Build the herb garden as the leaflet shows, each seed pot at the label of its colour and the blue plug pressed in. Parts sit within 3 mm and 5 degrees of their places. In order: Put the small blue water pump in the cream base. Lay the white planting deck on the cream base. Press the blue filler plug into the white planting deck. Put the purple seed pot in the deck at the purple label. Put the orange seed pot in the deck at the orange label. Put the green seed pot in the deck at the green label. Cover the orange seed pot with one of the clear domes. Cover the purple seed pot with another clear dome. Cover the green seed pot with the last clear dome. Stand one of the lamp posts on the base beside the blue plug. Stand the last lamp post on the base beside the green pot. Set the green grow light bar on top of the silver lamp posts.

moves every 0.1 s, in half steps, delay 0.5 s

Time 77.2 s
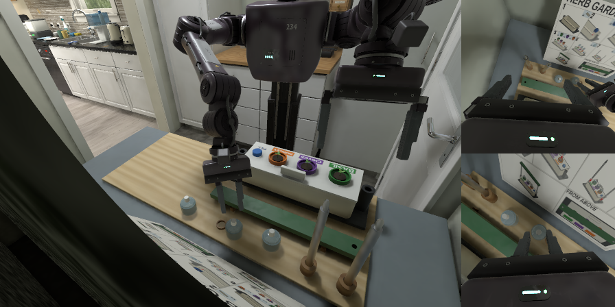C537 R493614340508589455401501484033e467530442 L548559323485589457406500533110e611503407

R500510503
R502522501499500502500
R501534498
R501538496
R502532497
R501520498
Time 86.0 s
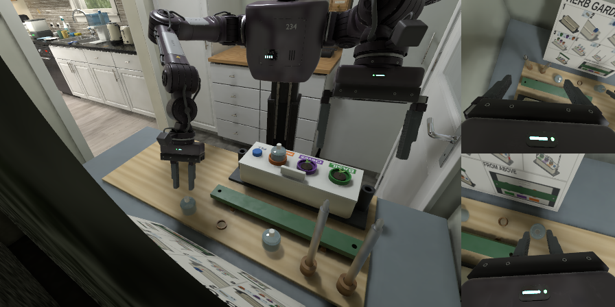C537 R459614362493591460402500519034e444525458 L548559324485589457406500533110e611503407

R500524500
R500536497
R501540496499500502500e518520479
R501534496
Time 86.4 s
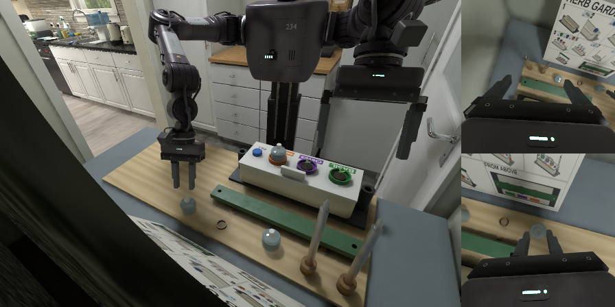C537 R459614362493591460402500519034e444525458 L548559324485589457406500533110e611503407

R501520498
R499510502
hold
R500498503
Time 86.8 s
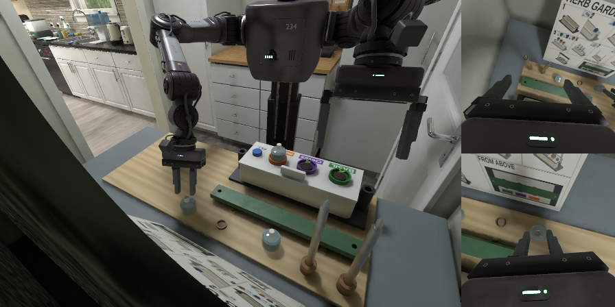C537 R459620361492591460402500519034e444528456 L548559324485589457406500533110e611503407

R500498503500500500478
hold
hold
hold
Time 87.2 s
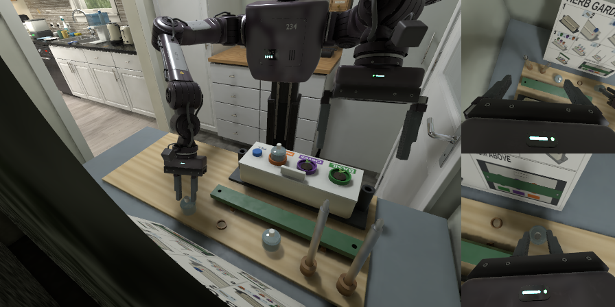C537 R459624360492591460402500519034e446530455 L548559324485589457406500533110e611503407

hold
R500498503500500500497
hold
hold
R500494503500500500496
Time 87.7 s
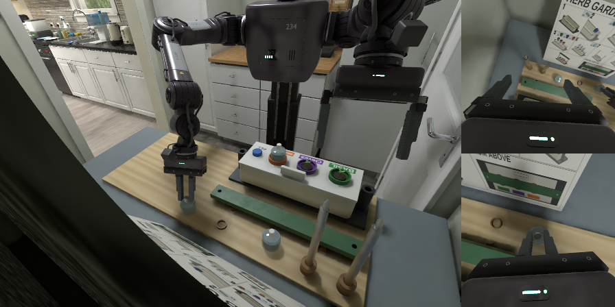C537 R459624360492591460402500519015e446530454 L548559324485589457406500533110e611503407

R500482503500500500508
R505466504
R524448508500496500500
R546438512500490500500
R568436513500486500500
R584440515500482500500
R590440517500480500500
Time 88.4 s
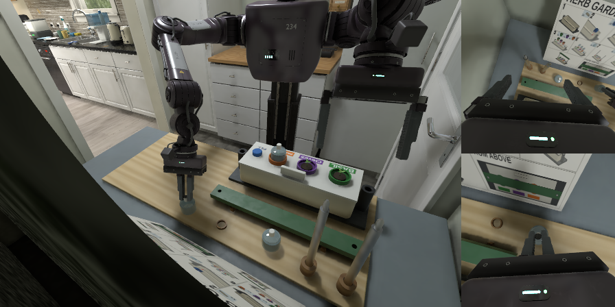C537 R459622360492591460402500519013e446528455 L548559323485589457406500533110e611503407

R590442517500480500500
R590444517500480500500
R591444518500478500500e532468487
R594450518501478498500
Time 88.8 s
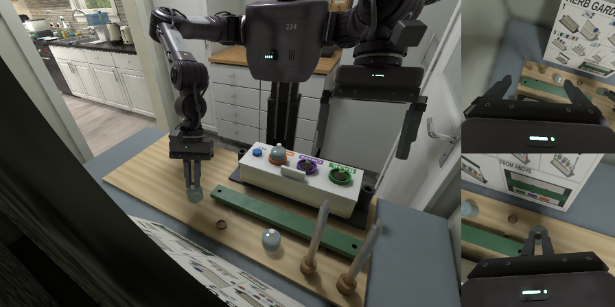C537 R471609362495591459401500511013e447521456 L548559324485589457406500533110e611503407

R597458520503478500500
R600470519500478500500
R603478519500478500500
R605488520500476500500
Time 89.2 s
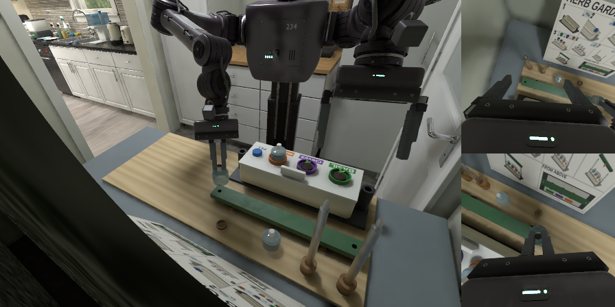C537 R491597365501591459400500496013e451514455 L548559324485589457406500533110e611503407

R605494520500476500500
R606498521498476499500
R602500521498476499500e555498479
R589504521500480500500
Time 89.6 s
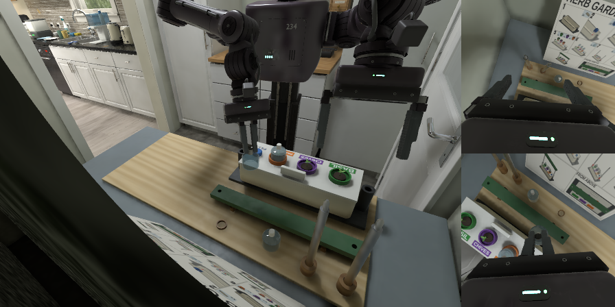C537 R512589369508591460402500479013e460510451 L548559324485589457406500533110e611503407

R570510517501484498500
R540520510500490497500
R511524506
R498516503
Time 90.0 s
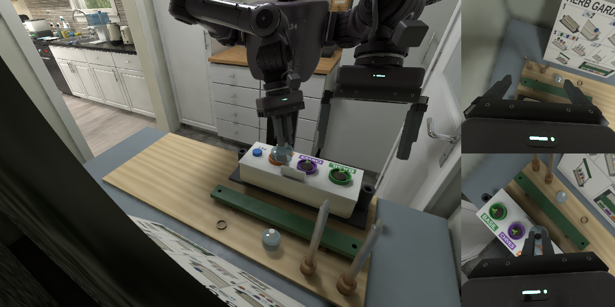C537 R536588373515591462408499461013e471509446 L549559323485589457406500533110e611504407

R496504502500500500500
hold
hold
hold
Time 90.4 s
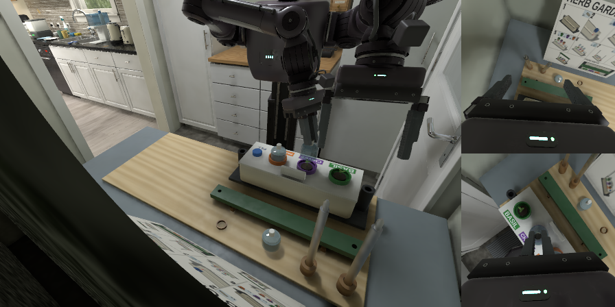C537 R549591375519591464412500452013e477511443 L549559323485589457406500533110e610504407

hold
R498500503
R496500505
hold
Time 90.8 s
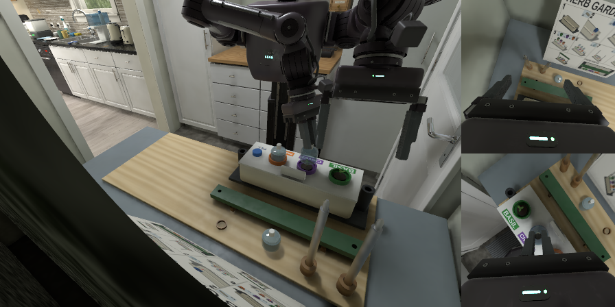C537 R549593375519591464412500452013e477511443 L548559323485589457406500533110e611504407

R498498503
hold
hold
R499506504
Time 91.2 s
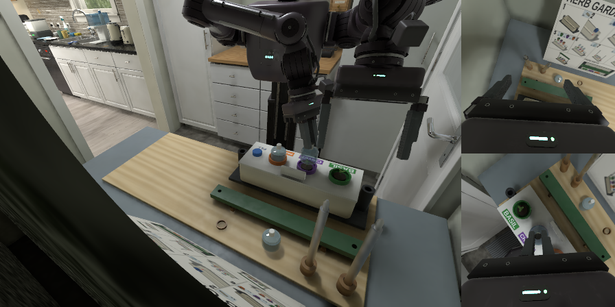C537 R549593375519591464412500452013e477512443 L548559323485589457406500533110e610504407

R499514504
R500516503
R500516503
R498516503
R498516503
R498514503
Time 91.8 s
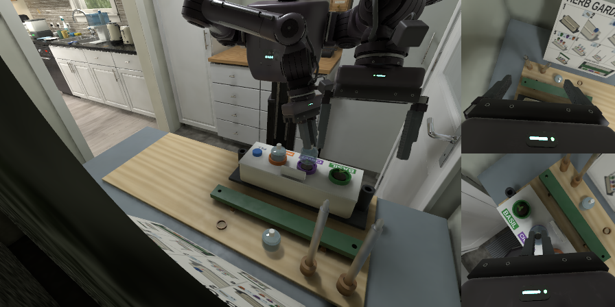C537 R549594375519591464412500452013e477512443 L549559324485589457406500533110e610504407

R499512504
R500506503
hold
hold
